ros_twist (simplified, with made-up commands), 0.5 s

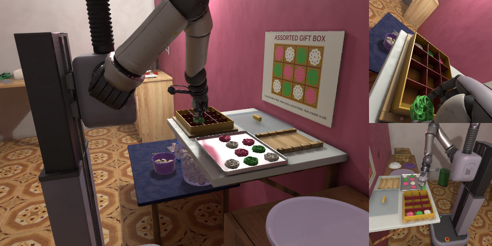R 353 53 69, -1 -1 -100, 46 89 -2, 24, tips 12 14 104, 12 65 105, 5 36 58, -8 35 51. Base. Camera 101 -879 382, 20 93 -32, 97 -22 -4

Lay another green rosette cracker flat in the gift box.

twist: {linear: {x: -0.015, y: 0.195, z: -0.011}, angular: {x: 0.00, y: 0.00, z: -0.33}}
gripper: {position: 0.010}
thumb: {thumb_x: 0.000, thumb_y: 0.000, thumb_z: 0.000}
index: {index_x: 0.000, index_y: 0.000, index_z: 0.000}
middle: {middle_x: 0.000, middle_y: 0.000, middle_z: 0.000}
ring: {ring_x: 0.000, ring_y: 0.000, ring_z: 0.000}
cmd_vel: {linear: {x: 0.000, y: 0.000}, angular: {z: 0.000}}
